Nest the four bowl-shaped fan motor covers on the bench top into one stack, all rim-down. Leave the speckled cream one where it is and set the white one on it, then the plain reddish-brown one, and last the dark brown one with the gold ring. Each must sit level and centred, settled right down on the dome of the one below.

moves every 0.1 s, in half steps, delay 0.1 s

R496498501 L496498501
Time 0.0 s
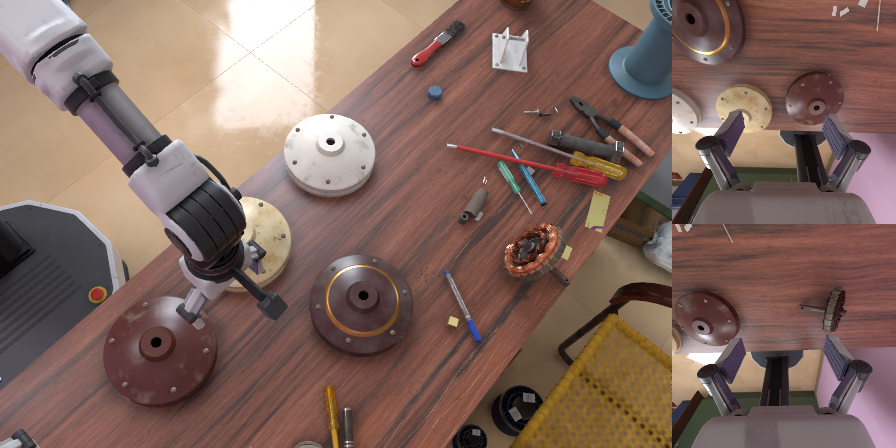C563 R410698259500600500433500426096e348614300 L471698321500600500433500425096e416613370

L501502510
L508508525500502500500
L523518550500504500500
L535528574500504500496
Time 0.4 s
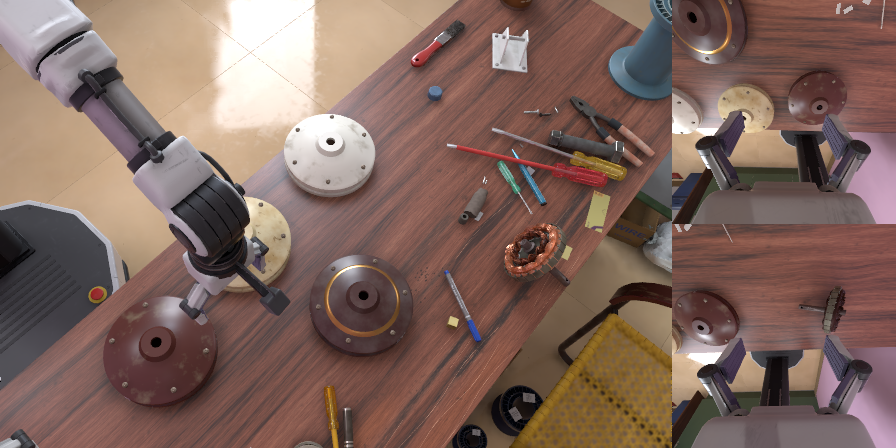C563 R410698259500600500433500426096e348614300 L472699323500600500433500426096e417613371

L542536590500506500500
L545536594500506500480
L541534587500506500500
L536528575500506500466
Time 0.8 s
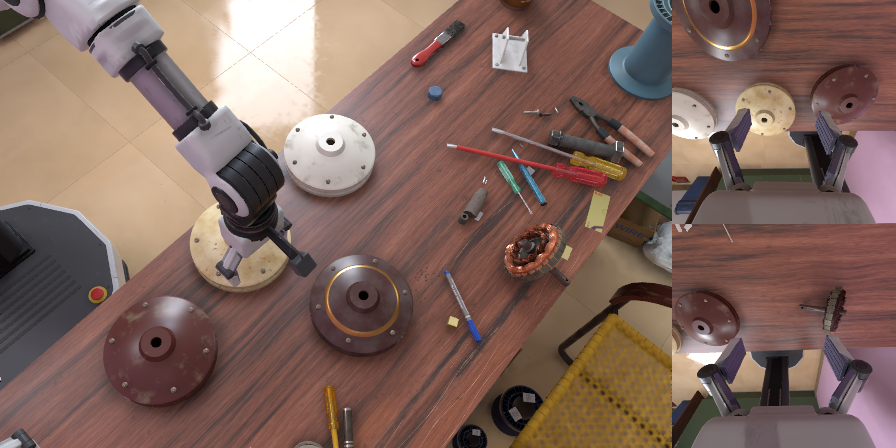C563 R410697259500600500433500426096e348614300 L481706340499600499430499429073e425613381

L531526566
L529524563502504500479
L531526566501504498500
L536528575501506498500
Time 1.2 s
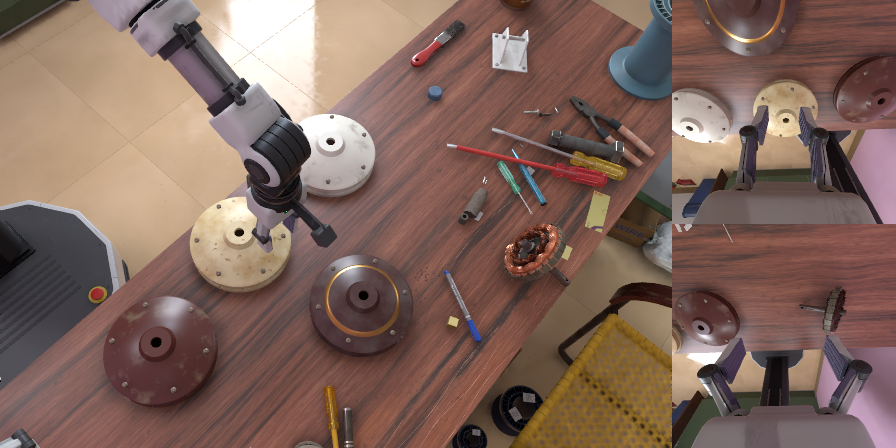C563 R410698259500600500433500426096e348614300 L488712353498600499428498431040e431616391

L541532587502506500500
L543536594502506500500
L543538596500506500500
L544538598501506498500
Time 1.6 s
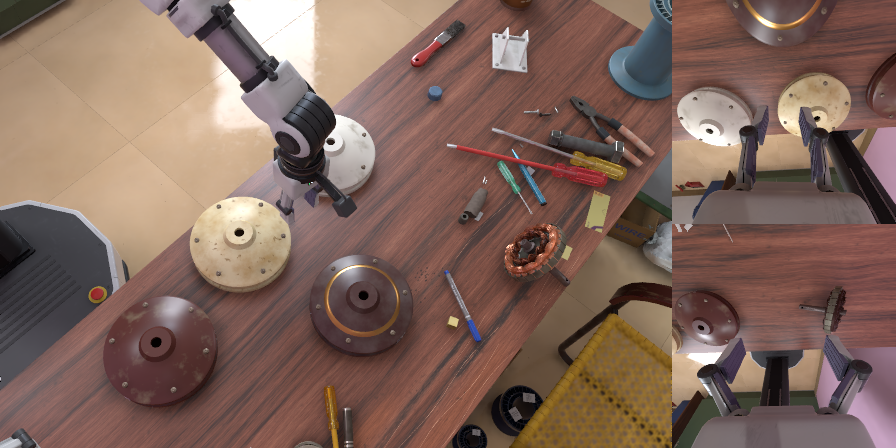C563 R410698259500600500433500426096e348614300 L496718369498600499425498434040e438621402

L544536598501506498500
L544536600501506498500
L540538599501506498500
L540536599501504498500
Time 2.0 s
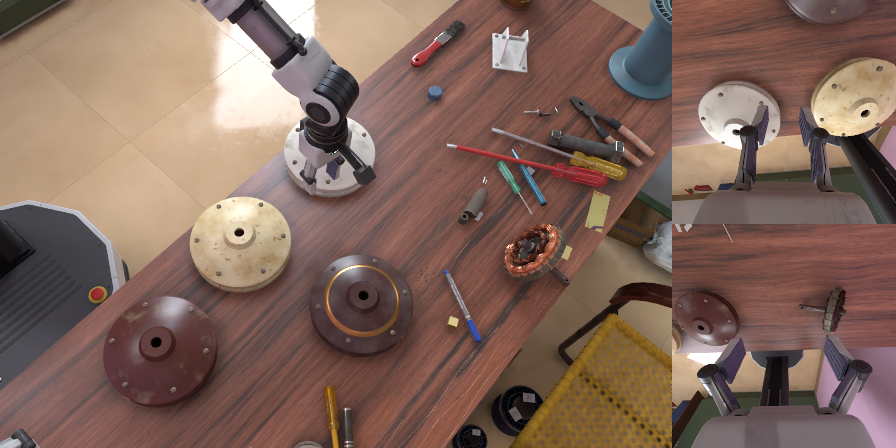C563 R410697259500600500433500426096e348614300 L505726388498600499422498437040e444628415

L537534596501504498500
L533530587501504498500
L521522567
L514512546503502497500
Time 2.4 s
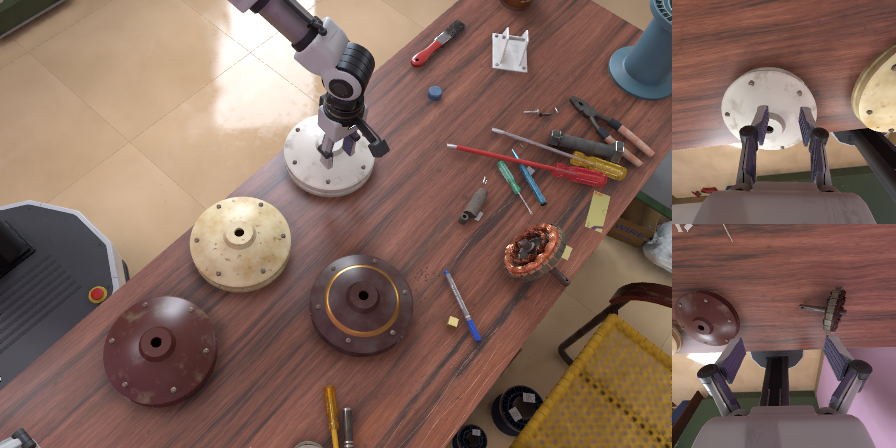C563 R410697259500600500433500426096e348614300 L513733406499600499421498439040e447637424

L506504523
hold
hold
hold
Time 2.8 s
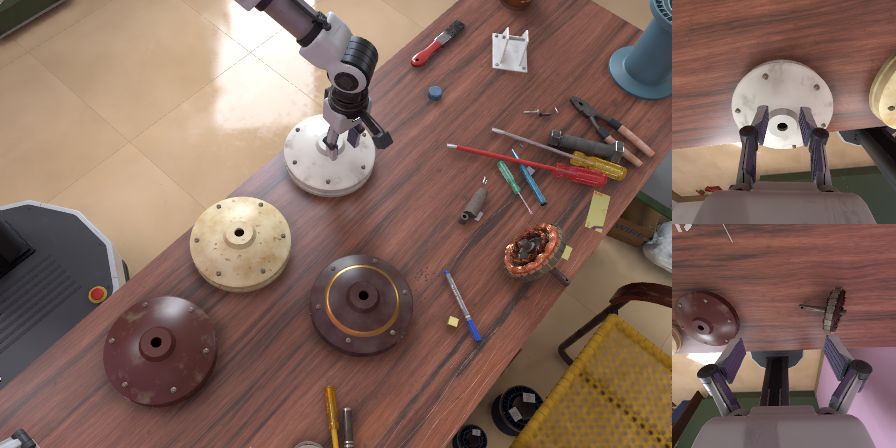C563 R410698259500600500433500426096e348614300 L514735410500600500420500440040e448639427

hold
L496496501
L494494500
hold
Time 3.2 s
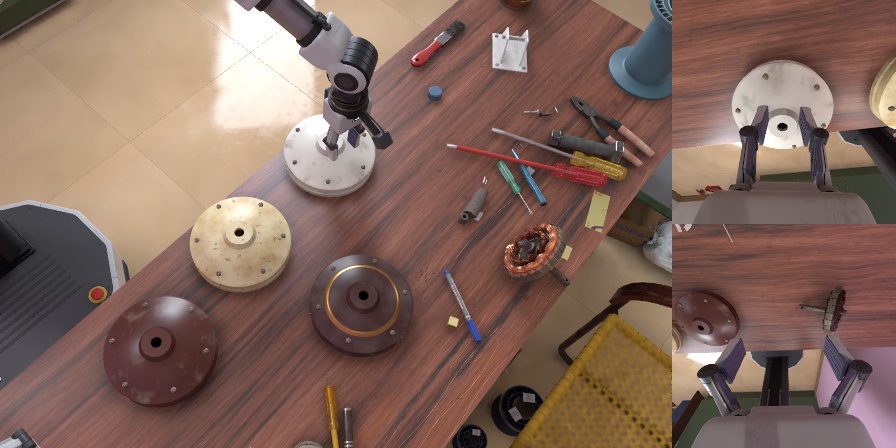C563 R410698259500600500433500426096e348614300 L514735410500600500420500440040e448639427

hold
hold
L496504501
L498514500
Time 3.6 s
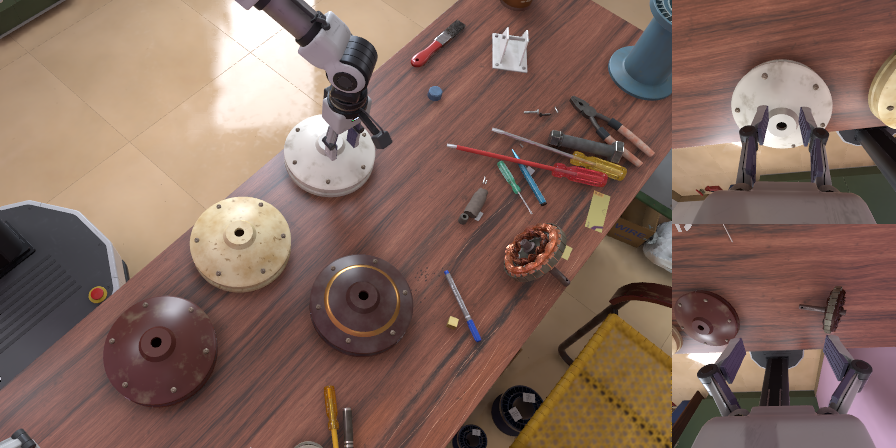C563 R410697259500600500433500426096e348614300 L514734410500600500420500440040e448639427

L499522502
L495526505
L489518515498502499500
L483508529495504497500
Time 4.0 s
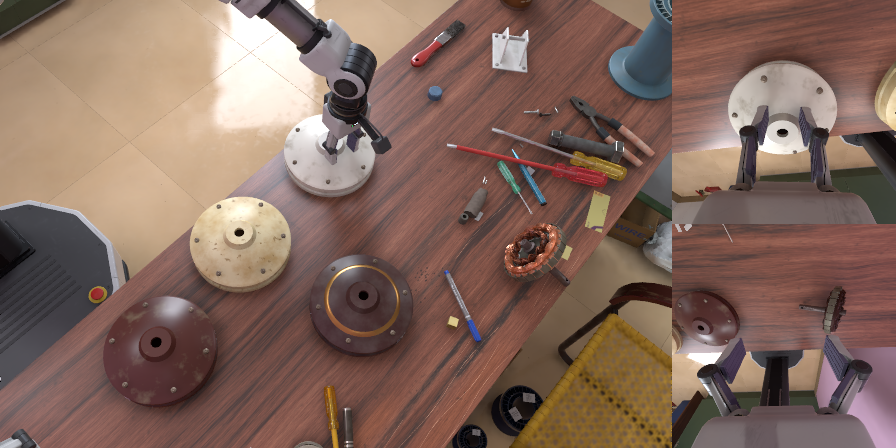C563 R410698259500600500433500426096e348614300 L514739411500600500420500440040e449642426

L480500551490508492500
L476496568487512491500
L477498578485516489500
L478498576485516489500
